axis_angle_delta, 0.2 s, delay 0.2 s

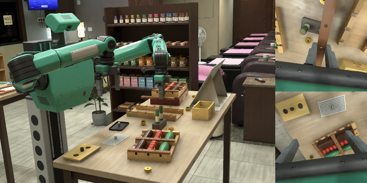R 489 -109 271, 0 0 -100, 0 100 0, 110. L 558 230 169, 0 1 -100, -27 96 1, 19. Base. Camera 1423 -1167 608, -57 78 -24, 81 58 -5

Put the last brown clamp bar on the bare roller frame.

right position: 0.0 0.0 0.0; rotation: 1.00 0.05 -0.04 0.1
left position: 6.3 -8.1 -0.2; rotation: -0.13 -0.21 0.97 1.9; gripper: 0.0
base: 0.0 0.0 0.0
